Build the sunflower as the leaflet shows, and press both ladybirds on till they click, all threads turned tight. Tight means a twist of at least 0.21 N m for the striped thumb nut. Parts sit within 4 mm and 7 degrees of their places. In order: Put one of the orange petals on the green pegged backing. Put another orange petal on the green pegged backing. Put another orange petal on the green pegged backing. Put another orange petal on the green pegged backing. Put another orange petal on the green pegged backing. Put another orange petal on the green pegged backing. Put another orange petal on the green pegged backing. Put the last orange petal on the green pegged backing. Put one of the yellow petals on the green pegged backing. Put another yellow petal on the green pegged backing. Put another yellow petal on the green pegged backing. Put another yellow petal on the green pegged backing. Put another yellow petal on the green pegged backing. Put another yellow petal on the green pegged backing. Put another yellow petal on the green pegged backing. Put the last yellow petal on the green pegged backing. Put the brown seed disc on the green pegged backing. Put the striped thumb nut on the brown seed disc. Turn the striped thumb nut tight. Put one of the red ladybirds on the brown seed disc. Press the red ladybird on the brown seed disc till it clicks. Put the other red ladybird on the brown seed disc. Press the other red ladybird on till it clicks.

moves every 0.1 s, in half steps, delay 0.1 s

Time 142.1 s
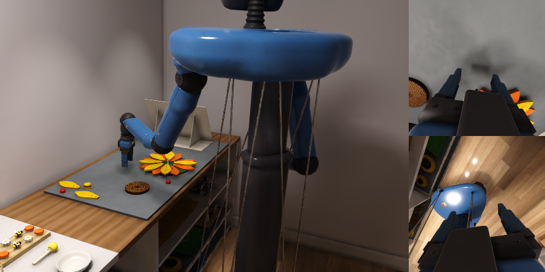C518 R575688653500600500591500541094e608629580 L409677674494600503512498599070e462624609

L397502420502516508500
L399502421502516508500
L399502421500516510500
L399502421500514510500
L399502421500514510500
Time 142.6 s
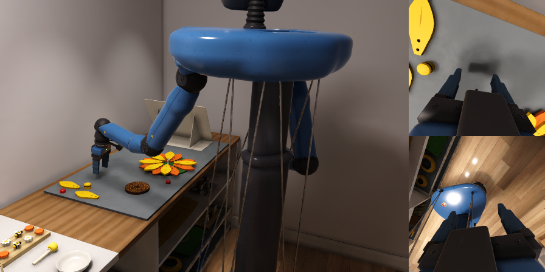C518 R575688653500600500591500541094e608629580 L381678652487599506527497596070e452623601

L404502425500514510500
L411504432500514510500
L426504442500512507500
L444504457499508504500
L465504474499504504500
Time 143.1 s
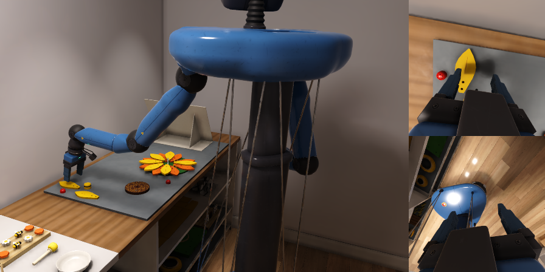C518 R575688653500600500591500541094e608629580 L353679630480598510541499591070e439617595

L481502485501502503500
L492500494
L497498498
hold
hold
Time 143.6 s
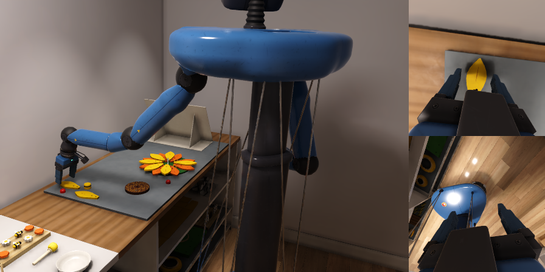C518 R575688653500600500591500541094e608629580 L348680626479597510543500590070e435614594

L500500500
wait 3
L502510501
L506522502501500503500
L504524501
L502520501500500500471
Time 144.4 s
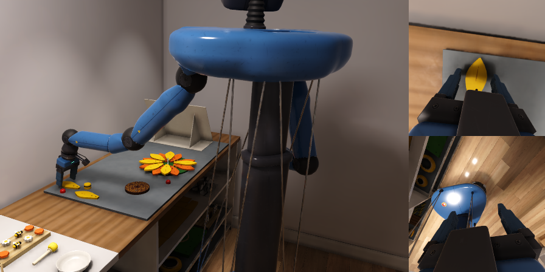C518 R575688653500600500591500541094e608629580 L348683626478597510543500590070e436614594

L500512500
hold
hold
hold
hold
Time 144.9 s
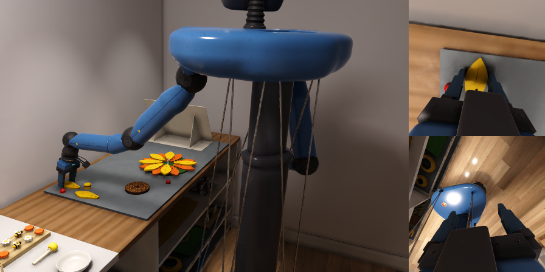C518 R575688653500600500591500541094e608629580 L348685626478597510543500590052e435614594

L500496500
L500486500
L501476503
L507476522498506499500
L515482546497514498500
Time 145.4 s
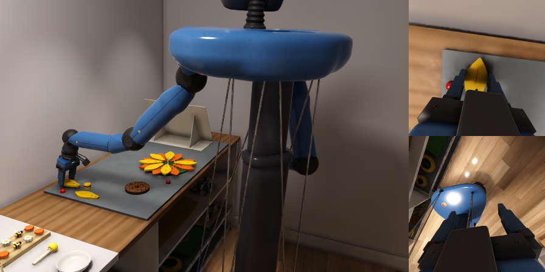C518 R575688653500600500591500541094e608629580 L349682627478597510544500590051e436615594

L525484573497522498500
L535484591497530498500
L544484603495534497500
L552488608495538497500
L559492608495540497500
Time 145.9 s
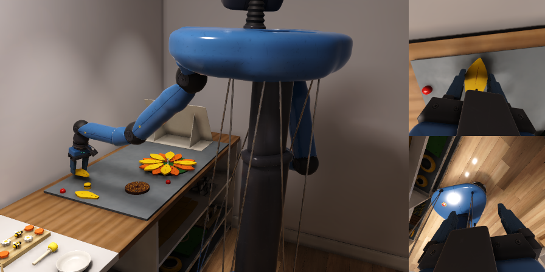C518 R575688653500600500591500541094e608629580 L358678650483598511565503576051e437611603

L564494604496540495500
L569494601498542496500
L574494597498542496500
L582494592499542497500
L587496586499542497500
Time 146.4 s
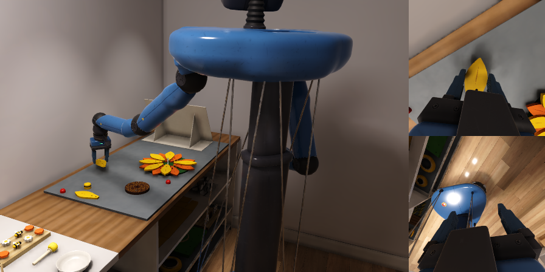C518 R575688653500600500591500541094e608629580 L377676678491599513589502545051e440606617

L595498577499544497500
L599496572501544496500
L603496565501542496500
L605496559502542497500
L610498551502542497500
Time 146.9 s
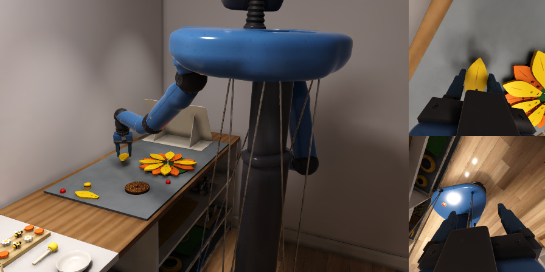C518 R575688653500600500591500541094e608629580 L401675697499599514600500509051e451607626

L614496546502540497500
L617496538504540498500
L618496532504540498500
L620500526504538498500
L622500523505538496500
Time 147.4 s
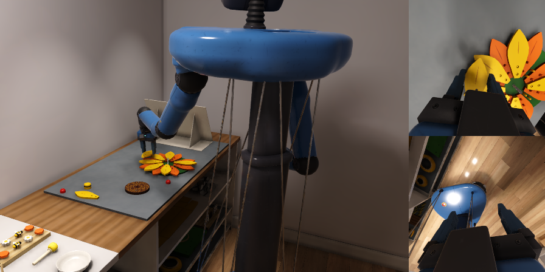C518 R575688653500600500591500541094e608629580 L436675710507598516594498466051e465613628

L621502517505538496500
L620504512507536497500
L615508506506532499500
L600508503506526499500
L577508501504520498500
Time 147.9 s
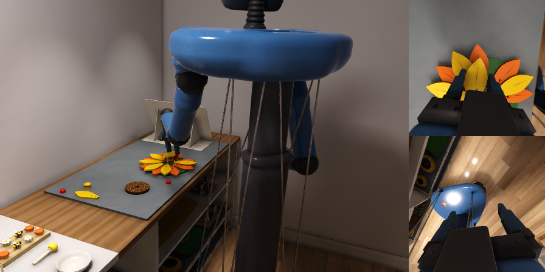C518 R575688653500600500591500541094e608629580 L468676713514597517578500437051e479619626

L554508498504516498500
L533506498501510498500
L518504498500504500500
L507500500
hold
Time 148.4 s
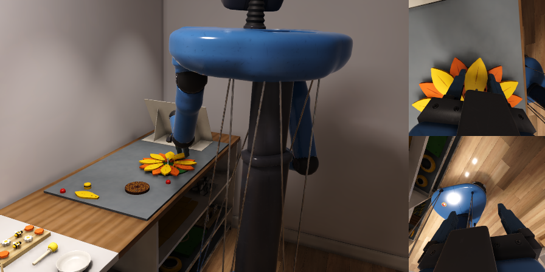C518 R575688653500600500591500541094e608629580 L479678713517597518571500430051e484622624

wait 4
L500500500
hold
hold
L498504499
L499508497500502500500
L499510497
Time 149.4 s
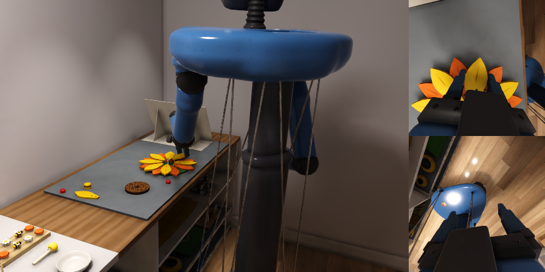C518 R575688653500600500591500541094e608629580 L479678713517597517571500430051e484622624

L500512500
L500510500
L500506500
L500504500
hold
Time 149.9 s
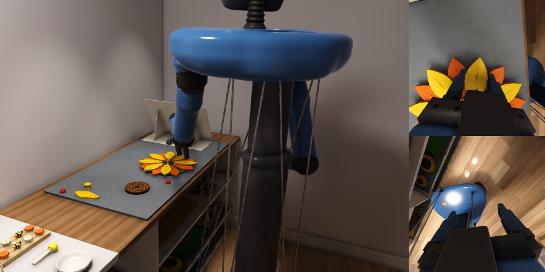C518 R575688653500600500591500541094e608629580 L479681713517597517571500429051e484622624

hold
L500500500500500500510
L500500500500500500509
hold
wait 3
L500496500
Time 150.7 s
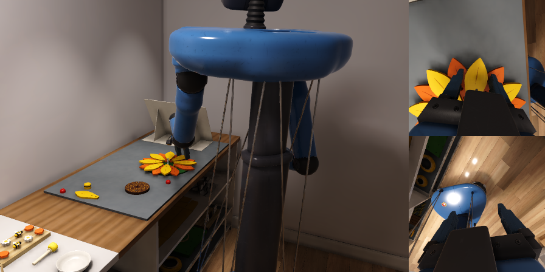C518 R575688653500600500591500541094e608629580 L479681713517597517571500429060e484622624

L500484500
L498472496500498500500
L484476482498490499500
L465486462495482497510
L446492441492472497500
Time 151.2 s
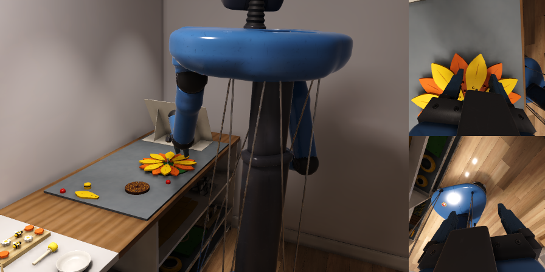C518 R576688653500600500591500541094e608629580 L477677710516597517574499433060e483623622

L431494427489462498500
L420496414489456498500
L415498408489454498500
L414502405488452497500
L412502406488452497500
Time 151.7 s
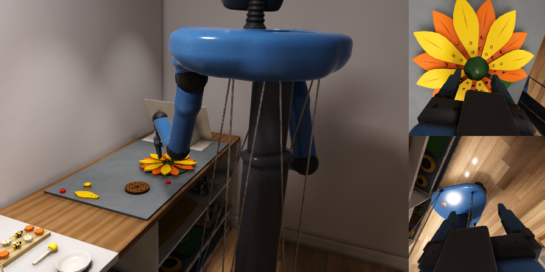C518 R575688653500600500591500541094e608629580 L459675691514598515592493462070e479630608

L412502406489452498500
L412504406490452500500
L412504406490452500500
L412502406490450500500
L412504406490450500500
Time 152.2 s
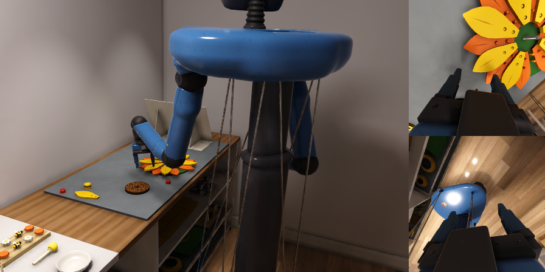C518 R575688653500600500591500541094e608629580 L432676662510599511599489512070e476633596

L412504406490452500500
L412504406490452500500
L412502406492450502500
L410502405492450502500
L412504406493452503500
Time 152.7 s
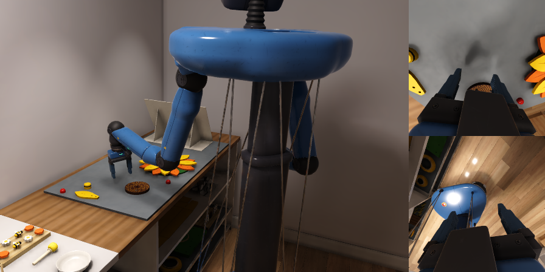C518 R575688653500600500591500541094e608629580 L408677636506600506582492557070e471634589

L411504408492452504500
L411506408492452504500
L416508414493456503500
L428510424495460504500
L444508440495468504500
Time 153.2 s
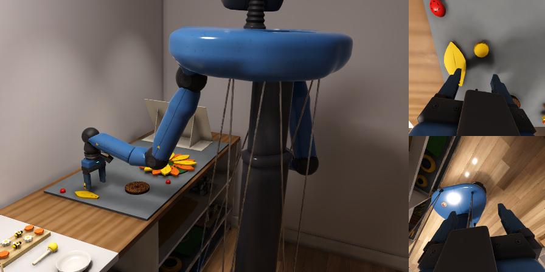C518 R575688653500600500591500541094e608629580 L385679611502600502550497587070e460631585

L459506457498478503500
L475504476498488503500
L486502488499494502500
L496502495
hold
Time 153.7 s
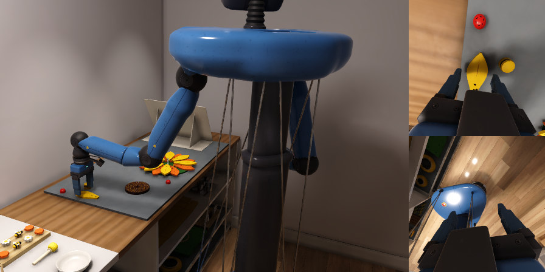C518 R575688653500600500591500541094e608629580 L377680603500600500536500593070e454629583

L500500500
hold
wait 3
L501510503499496502500
L501520503497494501500
L502524501
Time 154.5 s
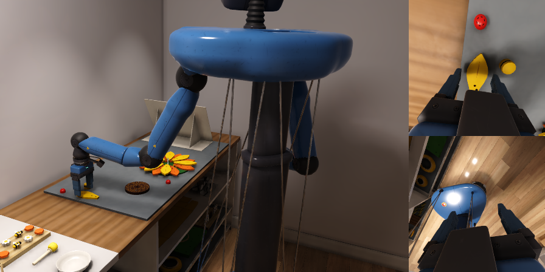C518 R575688653500600500591500541094e608629580 L377682603499600500534500594070e454629583

L502520501500498500471
L500512500
L500504500
hold
hold
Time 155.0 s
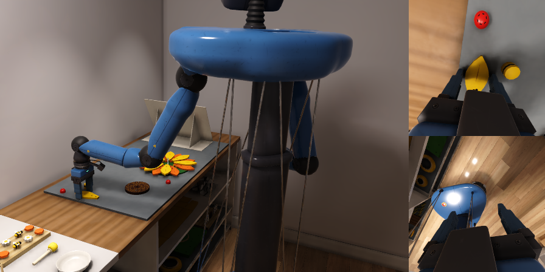C518 R575688653500600500591500541094e608629580 L377686603500600500533501594055e455629583

hold
L500496500
L500486500
L502474501500504500500
L513470509502514501500
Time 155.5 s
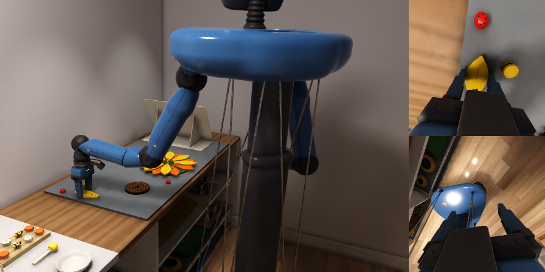C518 R575688653500600500591500541094e608629580 L377684603500600500533501594051e455629583

L528470519503526502500
L545470530504542505500
L555468540503556507500
L565472547503566507500
L570480550503572507500
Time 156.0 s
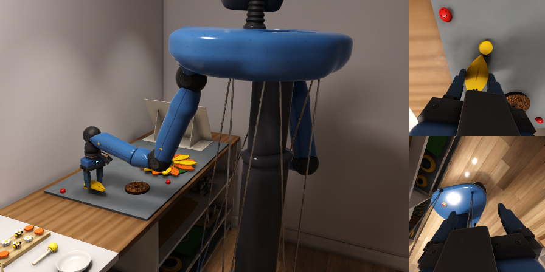C518 R575688653500600500591500541094e608629580 L388675611495600503566501575051e463632583

L573488550502574508500
L573492550502574508500
L573494552500574507500
L573496552497574508500
L573496552496574509500
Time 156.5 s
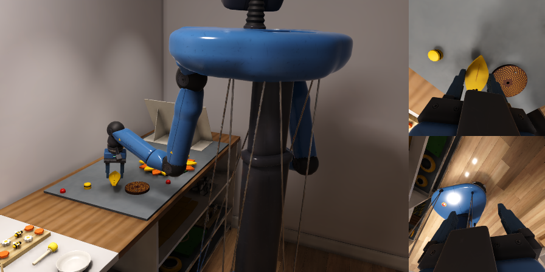C518 R575688653500600500591500541094e608629580 L408672625491599508599507515051e478636581

L572496551497574508500
L572496551495574507500
L573498552494574505500
L573498552494574505500
L574498551494576505500
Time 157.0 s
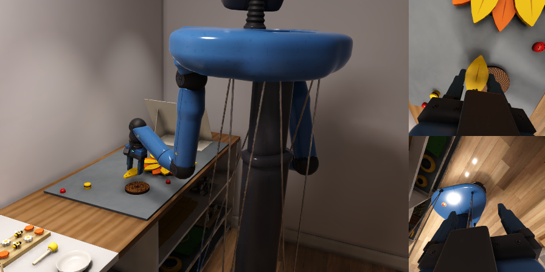C518 R575688653500600500591500541094e608629580 L428671640490599509583513446051e487637579

L574498551492576504500
L573496552492574504500
L573496552492574504500
L573498552492574502500
L573500552491574499500
